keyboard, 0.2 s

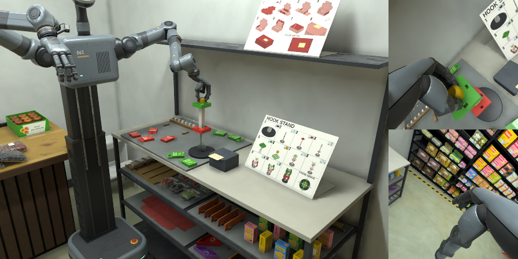R -464 216 1147, 0 100 0, 67 0 -74, 96, tips 17 -13 122, 29 106 123, 6 107 125, -18 107 121. L 37 465 1721, -13 99 -8, -85 -15 -51, 25, tips 17 -25 123, 25 -67 125, 6 -67 124, -13 -40 64. Base. Camera 806, 0 35 94, 100 1 0

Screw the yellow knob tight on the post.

L> s1 e23 x15 thumb 0 -4 -1 index 0 3 -1 middle 0 2 -1 ring 0 0 -3
